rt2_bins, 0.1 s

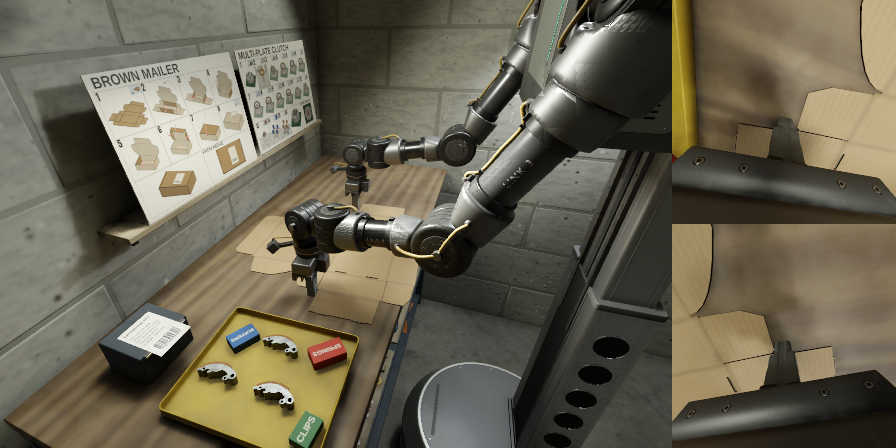R 550 -286 13, 0 0 -100, 4 -100 0, 0. L 533 150 12, 0 0 -100, 4 -100 0, 0. Base. Camera 245 743 604, 30 -80 -52, -94 -33 -3

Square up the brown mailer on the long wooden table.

0 133 128 128 128 128 128 254 134 129 128 128 128 128 255 128 128 128
